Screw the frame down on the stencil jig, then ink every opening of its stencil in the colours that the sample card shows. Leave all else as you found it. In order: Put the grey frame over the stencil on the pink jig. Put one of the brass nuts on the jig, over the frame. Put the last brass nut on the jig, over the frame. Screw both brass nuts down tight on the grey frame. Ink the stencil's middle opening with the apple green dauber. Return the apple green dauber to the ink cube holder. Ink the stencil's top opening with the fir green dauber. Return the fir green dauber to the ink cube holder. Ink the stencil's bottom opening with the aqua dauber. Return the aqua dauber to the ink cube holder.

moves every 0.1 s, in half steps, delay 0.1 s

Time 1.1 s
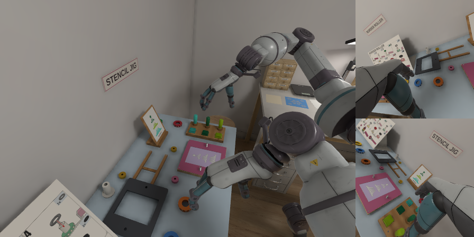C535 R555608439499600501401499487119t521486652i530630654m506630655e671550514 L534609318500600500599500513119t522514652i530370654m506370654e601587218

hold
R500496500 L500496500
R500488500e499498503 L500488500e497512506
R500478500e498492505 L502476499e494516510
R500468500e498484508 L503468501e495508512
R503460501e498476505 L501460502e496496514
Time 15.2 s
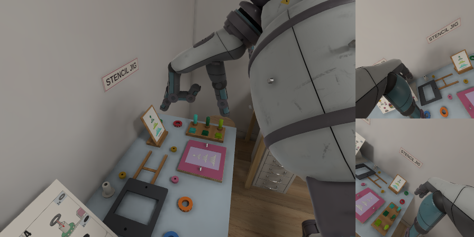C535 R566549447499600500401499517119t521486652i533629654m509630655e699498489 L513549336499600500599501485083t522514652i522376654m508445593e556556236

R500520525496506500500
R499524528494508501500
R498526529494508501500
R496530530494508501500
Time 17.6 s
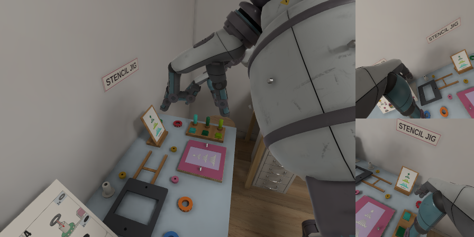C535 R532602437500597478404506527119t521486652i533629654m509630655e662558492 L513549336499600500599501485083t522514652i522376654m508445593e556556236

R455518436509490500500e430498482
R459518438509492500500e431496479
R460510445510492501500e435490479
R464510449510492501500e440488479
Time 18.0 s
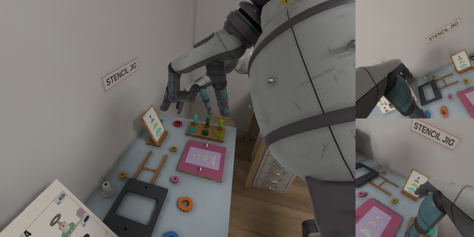C535 R523606424502599483402505521119t521486652i533629654m509630655e647558487 L513549336499600500599501485083t522514652i522376654m508445593e556556236

R466506452511492503500e445486480
R469504458511492503500e450484480
R474504462510494501500e454484480
R477502467508494502500e460484481
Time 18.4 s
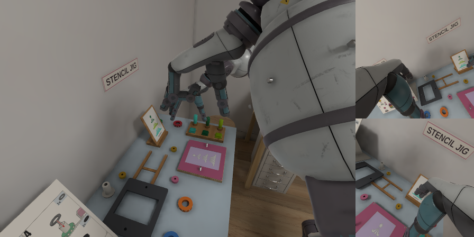C535 R516608414501600491401503516119t521486652i533629654m509630655e635555483 L513549336499600500599501485083t522514652i522376654m508445593e556556236

R480502472508496502500e466484485
R483502478508496502500e470486487
R485498481507496501500e475486489
R489500485e481490490
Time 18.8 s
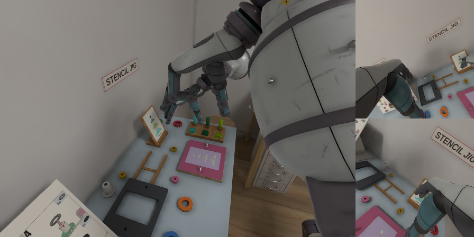C535 R511609409500600497401501513119t521486652i533629654m509630655e627552480 L513549336499600500599501485083t522514652i522376654m508445593e556556236

R492498491503498501500e487492493
R495500496
hold
R500498500501500502500
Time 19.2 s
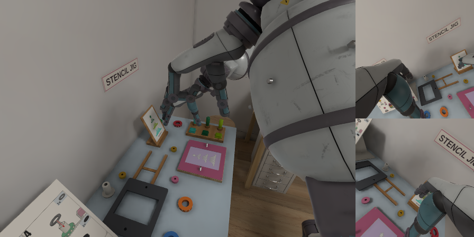C535 R509609406500600499401500511119t521486652i533629654m509630655e624550478 L513549336500600500599501485083t522514652i522376654m508445593e556556236

hold
hold
hold
hold
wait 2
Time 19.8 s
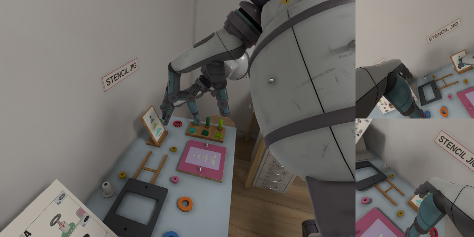C535 R509608406500600500401500511119t521486652i533629654m509630655e624550478 L513549336499600500599501485083t522514652i522376654m508445593e556556236

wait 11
R497512499t500502501i501495501m500498500 L488520500498514501500t500498501i499503500e507494476
R494522497t500505501i501491501m500494500 L476542498497528502500t500495501i499506500e514492455
R491530496t500509501i500489500m500491500 L467554493497534502500t500491501i500508499e518506454
R491528496t500511501i500490500m500490500 L468554495498536501500t500489501i500505498e517520465
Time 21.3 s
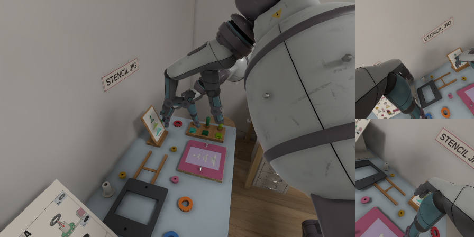C535 R509611406500600500401500511115t521489653i534622655m509626654e624551478 L510554336499600498596501473076t522511652i521384657m508445593e557555232

R490528499t500511501i500491500m500489500 L469556497498536501500t500489501
R491526500i500490500m500489500 L469556497497536502500t500493499i500504499
R493526499i500490500m500489500 L469556499497536502500t500495498i500507500e515544489
R494528497t500502498i500489500m500490500 L469556497497536502500t500494499i500510496e513542495
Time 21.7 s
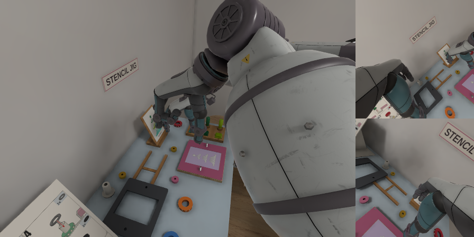C535 R507617406500600500401500511088t522502655i534609655m509612654e622554477 L503565335497600496586500449060t522498654i522390654m508445593e560560226

R491528496t500505499i500489500m500489500 L469558497497536502500t500492500i501511490
R491526496500500500500t500508499i500495500m500489500 L466556496497536502500t500492498i500505493
R492528498t500510500i500496500m500495500 L469556497498536501500t501490492i501503494
R495528498t500510500m500496500 L469556497497536502500t501491494i500502499
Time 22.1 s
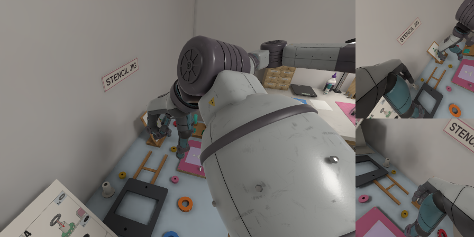C535 R505622405500600500401500511069t522509653i534598655m509598655e621556475 L496577334495600493570499429044t522488652i522401646m508445593e563567225

R493528499t500503500 L469554497497536502500t500489502i502512496m500500497
R492526498500500500500t500513499i499493499m500492498 L469554497497536502500t499504504i500500499m500500499
R491528496t500501500i501500500m501500500e491506491 L469556497497536502500t500502496m500500501
R491528496t500503500i500502500m500502500 L469554497497536502500t500497494i500499500m500500501
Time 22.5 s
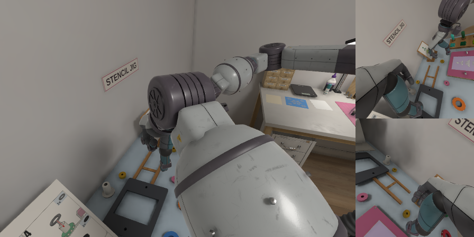C535 R503628405500600500401500511053t522520653i533593654m509593654e620559474 L490588334492599492550497413035t522482651i523407643m508445592e564571226

R492526498 L469554497497536502500t500486495i501510498m500500497
R495530498 L470556496496536500500t500500495i500498500m500500501
R492528498 L469556497496536500500t500501500i500499500m500501500
R492524498 L469552499495536503500t500507498i499492501m500500502
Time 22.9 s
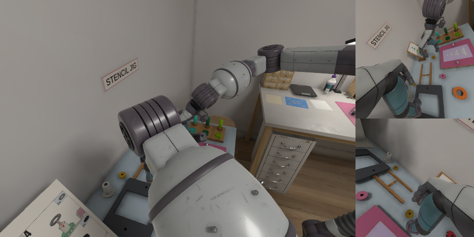C535 R502634404501600500401501511057t522520653i533596654m509597654e618561472 L483599333489599492525495403029t523476643i523408643m508446592e563574229

R495516498 L469554497495536503500t500504498
L469556497495534503500
L469560497497534502500t500501499i500499500
L469566497497536502500
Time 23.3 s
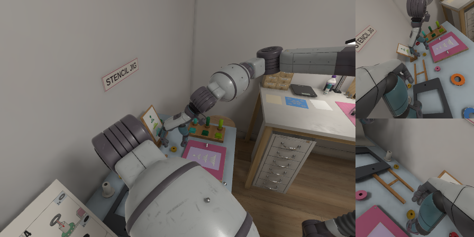C535 R501637404500600500401500511057t522520653i533596654m509597654e617563471 L476611332486599492500492400037t523481642i523403643m508446593e561576236

L466574496495534503500
L466580496495532503500e486502553
L471578498497526502500e490504547
L477564497497518502500
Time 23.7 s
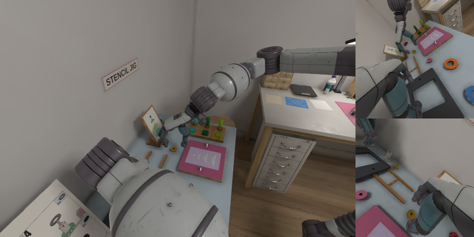C535 R501637404500600500401500511057t522520653i533596654m509597654e617563471 L469627332483598493477489403036t523481642i523403643m508445593e559578247

L490540499
L497512499498502501500
hold
hold
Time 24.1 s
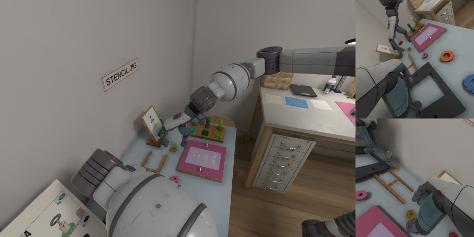C535 R501637404500600500401500511057t522520653i533596654m509597654e617563471 L467633332482598493471488405036t523481642i523403643m508445593e558579252

L495526498
L492552498
L493566499
L493556499
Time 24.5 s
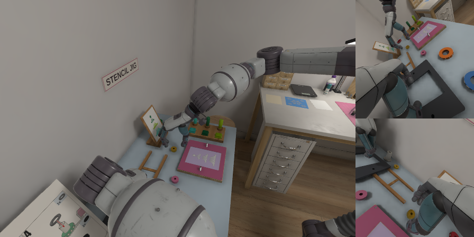C535 R501637404500600500401500511057t522520653i533596654m509597654e617563471 L466640331483598493471488405036t523481642i523403643m508445593e559580254

L499540507
L505524513
L508508518
L507502521
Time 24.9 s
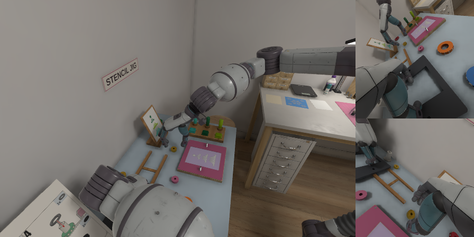C535 R501637404500600500401500511057t522520653i533596654m509597654e617563471 L466647333482598493471488405036t523481642i523403643m508445593e560583257

L508502523
L506502524
L506504524
L507500521
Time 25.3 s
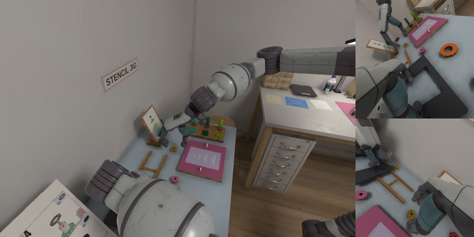C535 R501637404500600500401500511057t522520653i533596654m509597654e617563471 L468647337482598493471488405036t523481642i523404643m508445593e560584259

L502482503i499497501
L496464481500500500500e496482477
L493456451508500498500i500499500e500484454
L495466429518502495500i500501499e508496445
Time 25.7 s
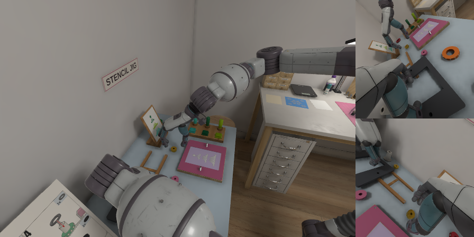C535 R501637404500600500401500511057t522520653i533596654m509597654e617563471 L468642337482598494471489405037t522481642i522402644m508445593e559583258

L496482424519504494500e512508448
L497490437518502495500e510508460
L499498466509502495500
hold
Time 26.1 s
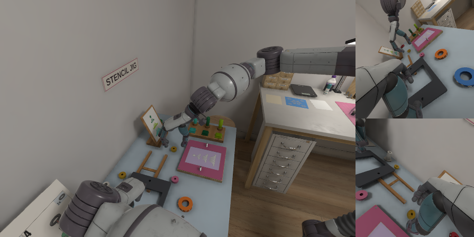C535 R501637404500600500401500511057t522520653i533596654m509597654e617563471 L467639323486599506470502405036t523481642i523403643m508445593e561583248

hold
hold
L501522502500498500500
L503544501
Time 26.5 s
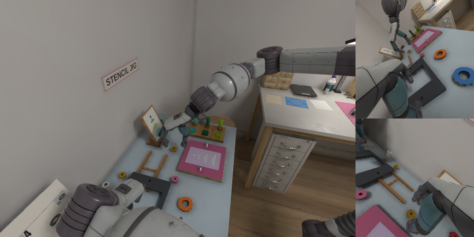C535 R501637404500600500401500511057t522520653i533596654m509597654e617563471 L467638323486599506469502405036t523481642i523403643m508445593e561583247

L504556503
L501544502
L501538502
L502532499
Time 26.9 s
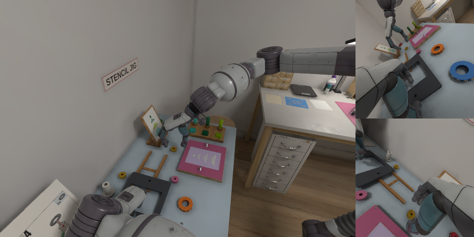C535 R501637404500600500401500511057t522520653i533596654m509597654e617563471 L468649324487599506470502405036t523481642i523403643m508445593e563587249

L501518502
hold
hold
hold
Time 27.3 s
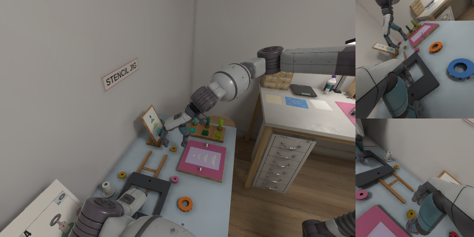C535 R501636404500600500401500511057t522520653i533596654m509597654e617563471 L468651324486599506470502405036t522481641i523403643m508445593e563588250

R493512508t500502500i500499500m500499500 L498514501t502499497i501502497
R492524514t500505500i500495500m500496500 L498518501t503495492i502505492
R492536514 L499522503t502495493
R493540508t500504500i500495500m500496500e497510495 L500518500t501496496i501505497
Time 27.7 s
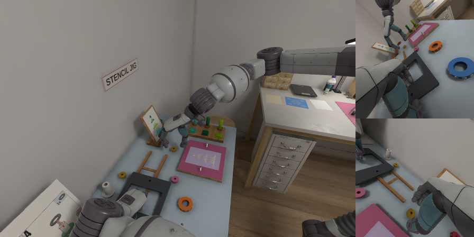C535 R500640405500600500401500511051t522523653i533593654m509594654e617564471 L468652324487599506470502405031t524478636i524407637m508445593e563588251

R497534504t500503500i500496500m500496500 L500512500t500502503i501505500
R498524501t500503500i500496500m500496500
R498514501t500503500i500496500m500496500 Lt500497501i501503499m500500499
Rt500504500i500496500m500496500 Lt501488499i502510496m500500496
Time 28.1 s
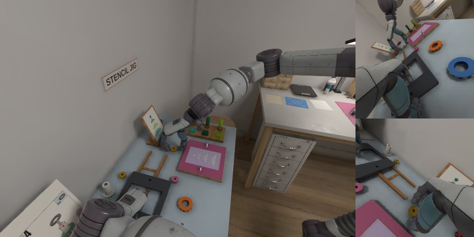C535 R500646406500600500401500511042t522526653i533588654m509589654e617566470 L468653324486599506470502405028t524476635i525410636m508445593e563588252

R497502499t499504500i500496500m500496500 Lt502479496i503518493
Rt499504500i500496500m500496500 L499510498t502478495i503519492m500500496
Rt500504500i500496500m500496500 L500506500t502478493i503521492m500500496
Rt500504500i500496500m500496500 L500502500t502478492m500500496
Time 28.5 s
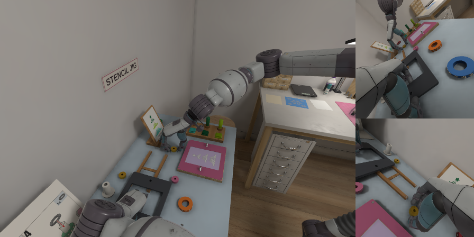C535 R500646406500600500401500511032t521531653i533583654m509584654e617567470 L468653324486599506470501405025t524473634i525411634m508445588e563588251

Rt500504500i500496500m500496500 L500494500t503478492m500500496
Rt500504500i500496500m500496500 L498486501m500500496
Rt500499500i500495500m500496500 L498476501
Rt500499500i500501500m500496500 L500468500m501500496
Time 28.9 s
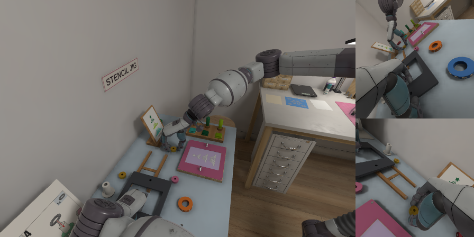C535 R499646406500600500401500511025t521534653i534579655m509579654e617567470 L468652324487599506470502405024t524473634i525411635m508445583e563588251

Ri500501500m500496501 L502464499
Rm500496501 L501458502e496484484
Rt501506499i500497499m500499499 L500452500m500499498e495480482
R500498500t501516496i499492498m500495497 L500444500e493478483
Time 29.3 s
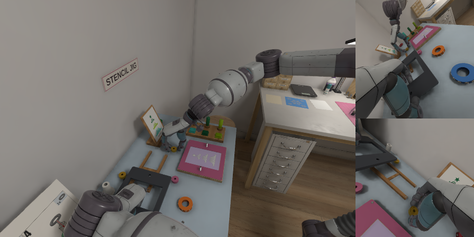C535 R499646406500600500401500511025t521532654i534579655m509575655e617566470 L468644324486599506470501405025t524473634i525411635m509445580e562586248

R500478500t501519495i499491497m500494496 L500434500
R500456500t502520494i499490497m500491496 L501426502
R501436502t502523493i498488496m499489495 L502436499
R500432500t503524492e500466509 L502454499
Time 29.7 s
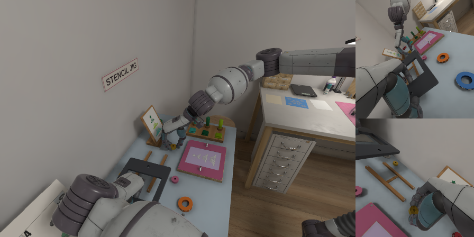C535 R499641406500600500401500511020t521536653i534577654m509575654e617565470 L468630324486599506470501405025t524473634i525411635m509444578e561581245

R499440498t503527491i497486496m499487494 L500476500
R497456499t503531489i498484495m500486493
R500480500t504534487i497482493m499484492
R500492500
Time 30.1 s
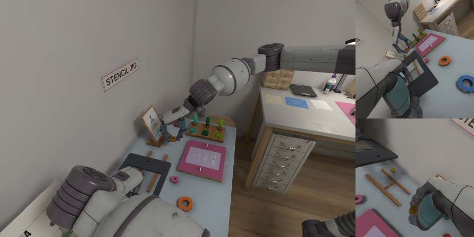C535 R499629406500600500401500511019t521537653i534577654m509575654e617560472 L468626324486599506470502405025t524473634i525411635m509444578e560579245

Ri497483494
Rm500485493
R503496501 L505498502
R514472508500496500500 L523498517
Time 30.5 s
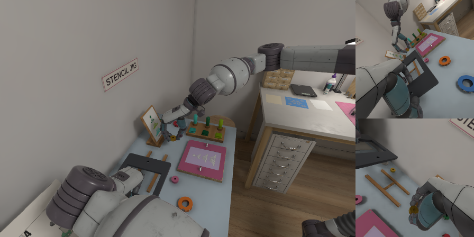C535 R499629406500600500401500511018t521538652i534577654m508574653e617559472 L468626324486599506470502405025t524473634i525411635m509444578e560579245

R530448520500494500500 L546498536
R554440534500490500500 L569496553500500500500
R574450541500484500500e571462550 L581492563498500501500
R585472549499482498500 L585494567e514520481
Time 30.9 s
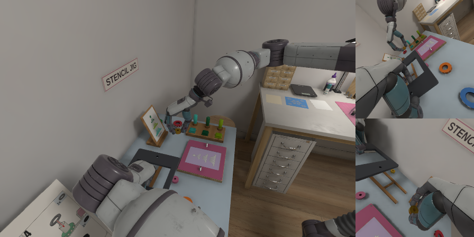C535 R507620411500600500400500506018t521537652i534577654m508574653e624555477 L478626332486599505470501405025t524473634i525411635m509444578e562582242

R588488551499480498500 L585494567
R591500552499480498500 L583498566499502498500
R590502555499480498500 L584498568
R590500555499480498500 L584492568
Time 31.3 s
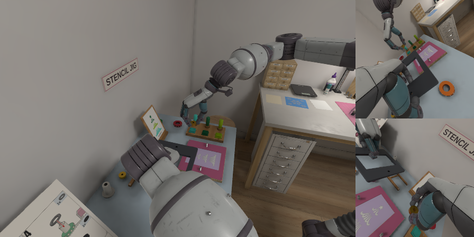C535 R525617421500600501400500492018t521537652i534577654m508574653e643550487 L495625345485599503469498405025t524473634i525411635m509444578e565587239

R592500554497480499500 L585494567500500500500
R591498552497482499500t503533487i496482493 L585496567e501510513
R586500551499482498500 L583496566499502498500
R569500542499486498500 L581502563499502498500
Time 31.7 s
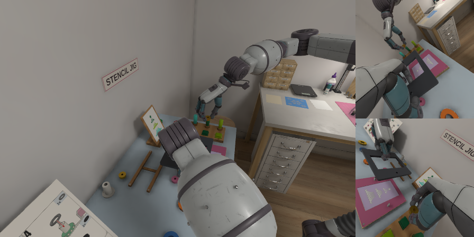C535 R544617432499600500402499478018t521537652i534577654m508574653e665546494 L513624359485599502469497405025t524473634i525411635m509444578e566590241

R551502529499490498500 L577518560
R525500516499494498500 L563540552
R507500505 L548558537500500500500
L531566522
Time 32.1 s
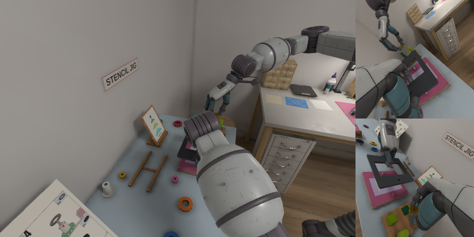C535 R553617437500600500404500472018t521537652i533577654m508574653e677543496 L527630371485599501469496405025t524473634i525411635m509444578e567594246

L517556514
L507534505
hold
hold
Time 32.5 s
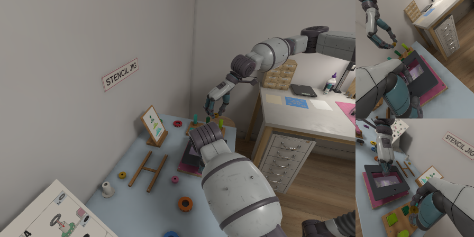C535 R552617437500600500404500472018t521537652i533577654m508574653e677543496 L530639373485599500469496405025t524473634i525411635m509444578e570599248

hold
L497506504
L494514506499500503500
L496518505
